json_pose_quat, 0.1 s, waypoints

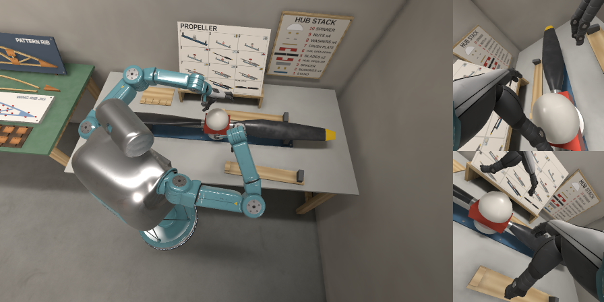R 451 -289 293, 0 0 -100, 97 26 0, 96, tips 15 -22 118, 21 115 118, 4 117 120. L 564 -100 298, 0 -1 -100, -87 50 -1, 96, tips 15 37 106, 22 -130 107, 4 -130 108. Base. Camera -63 -521 1199, 42 23 -88, 55 -83 4
{"right": {"position": [0.451, -0.289, 0.293], "rotation": [0.000, -0.608, -0.794, -0.001], "gripper": 0.096, "thumb": [0.015, -0.022, 0.118], "index": [0.021, 0.115, 0.118], "middle": [0.004, 0.117, 0.120]}, "left": {"position": [0.564, -0.100, 0.298], "rotation": [0.001, 0.499, -0.866, 0.005], "gripper": 0.096, "thumb": [0.015, 0.037, 0.106], "index": [0.022, -0.130, 0.107], "middle": [0.004, -0.130, 0.108]}, "base": [0.000, 0.000, 0.000]}

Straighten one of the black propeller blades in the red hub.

{"right": {"rotation": [-0.002, -0.609, -0.794, -0.003], "thumb": [0.015, -0.023, 0.118]}, "left": {"position": [0.566, -0.102, 0.298], "rotation": [0.000, 0.499, -0.866, 0.000], "thumb": [0.015, 0.036, 0.107], "index": [0.022, -0.129, 0.108]}, "base": [0.003, -0.019, 0.035]}
